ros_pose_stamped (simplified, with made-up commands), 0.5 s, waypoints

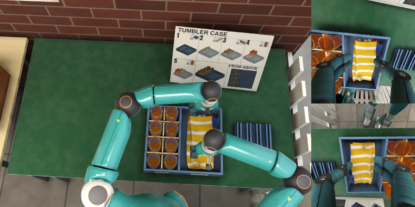R 379 -60 169, -1 0 -100, -38 92 1, 50, tips 0 -34 145, 12 33 146, -12 33 146. L 542 10 171, 0 1 -100, 38 -92 -1, 50, tips 0 34 146, 12 -33 147, -12 -33 147. Base. Camera 81 13 1461, 31 14 -94, 39 -92 -1
right_pose: {position: {x: 0.3788, y: -0.0596, z: 0.1688}, orientation: {x: 0.195, y: -0.981, z: -0.002, w: 0.007}}
right_gripper: {position: 0.0496}
right_thumb: {thumb_x: 0.0000, thumb_y: -0.0340, thumb_z: 0.1452}
right_index: {index_x: 0.0115, index_y: 0.0328, index_z: 0.1465}
right_middle: {middle_x: -0.0115, middle_y: 0.0327, middle_z: 0.1463}
left_pose: {position: {x: 0.5422, y: 0.0102, z: 0.1714}, orientation: {x: -0.981, y: -0.195, z: -0.001, w: 0.004}}
left_gripper: {position: 0.0498}
left_thumb: {thumb_x: 0.0000, thumb_y: 0.0338, thumb_z: 0.1457}
left_index: {index_x: 0.0115, index_y: -0.0328, index_z: 0.1468}
left_middle: {middle_x: -0.0115, middle_y: -0.0334, middle_z: 0.1470}
base: {forward: 0.0000, left: 0.0000, turn_left: 0.000}

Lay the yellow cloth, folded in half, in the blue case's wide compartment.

right_pose: {position: {x: 0.3750, y: -0.0784, z: 0.1754}, orientation: {x: 0.187, y: -0.982, z: -0.002, w: 0.006}}
right_gripper: {position: 0.1000}
right_thumb: {thumb_x: 0.0000, thumb_y: -0.0613, thumb_z: 0.1453}
right_index: {index_x: 0.0115, index_y: 0.0618, index_z: 0.1466}
right_middle: {middle_x: -0.0115, middle_y: 0.0628, middle_z: 0.1465}
left_pose: {position: {x: 0.5297, y: 0.0426, z: 0.1960}, orientation: {x: -0.981, y: -0.195, z: -0.001, w: 0.004}}
left_gripper: {position: 0.0996}
left_thumb: {thumb_x: 0.0000, thumb_y: 0.0624, thumb_z: 0.1457}
left_index: {index_x: 0.0115, index_y: -0.0622, index_z: 0.1469}
left_middle: {middle_x: -0.0115, middle_y: -0.0623, middle_z: 0.1471}
base: {forward: 0.0000, left: 0.0002, turn_left: 0.000}
